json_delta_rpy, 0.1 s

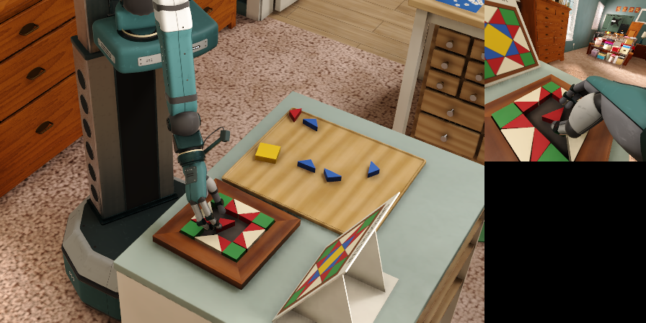R 639 -88 48, 41 35 -84, 69 -73 3, 38, tips 15 20 124, 24 74 125, 6 73 125. Base. Camera 1789 -756 1352, -64 41 -65, 51 86 4

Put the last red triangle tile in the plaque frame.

{"arm": {"position": {"x": 3.1, "y": 1.8, "z": 5.6}, "rotation": {"roll": -2.6, "pitch": 0.8, "yaw": 3.2}, "grip": 0.64}}
